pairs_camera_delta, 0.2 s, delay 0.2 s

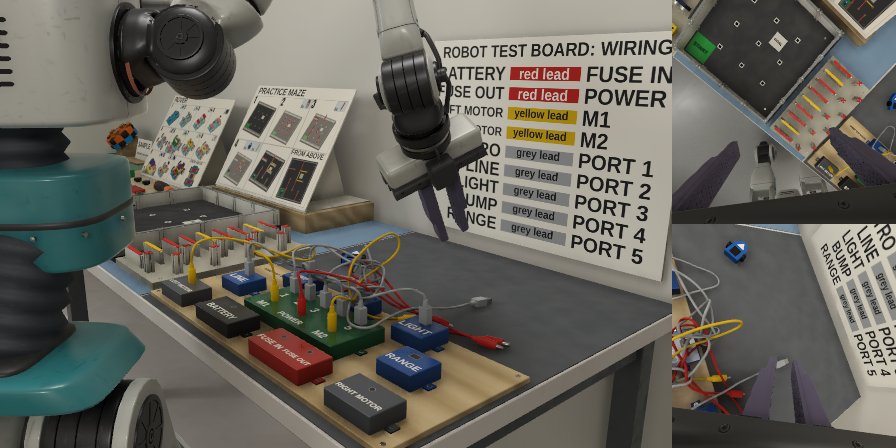R 165 2 891, 32 63 71, 89 -46 1, 21. L -353 -256 1136, 0 97 25, 100 1 -4, 128. Base. Camera 364, 0 -97 -25

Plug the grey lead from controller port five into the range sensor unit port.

R: position x=+28 y=+0 z=+16 rotation rx=+11.5 ry=+25.0 rz=+16.6 | L: position x=+0 y=+0 z=+0
